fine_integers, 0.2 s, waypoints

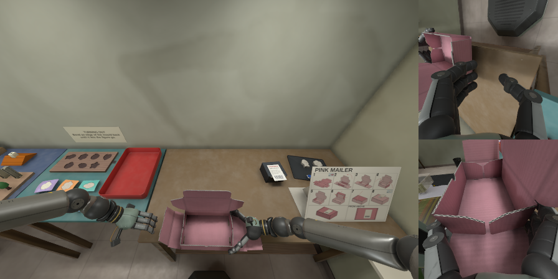R 355 -96 35, 7 92 -38, 100 -7 2, 126, tips 0 -86 138, 23 84 140, 0 79 143, -23 78 143. L 349 273 90, -3 -59 -81, 2 81 -59, 39, tips 0 29 145, 23 -28 146, 0 -28 146, -23 -28 147. Base. Head 0 41. Camera 138 1 801, 75 0 -66, 0 -100 0
35520,-9587,3512,-15466,-14629,-10531,12610,0,-8624,13793,2303,8399,13986,0,7905,14264,-2303,7829,14328,34853,27317,9028,-458,-29657,9708,3893,0,2901,14455,2303,-2829,14647,0,-2762,14642,-2303,-2818,14658,0,0,0,-1,7220

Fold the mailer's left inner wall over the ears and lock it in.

35488,-9563,3507,-15441,-14621,-10542,12610,0,-8024,14125,2303,7898,14221,0,7323,14541,-2303,7273,14563,34857,27318,9025,-457,-29652,9714,3917,0,2925,14450,2303,-2821,14653,0,-2747,14644,-2303,-2758,14651,2,-9,2,-2,7238
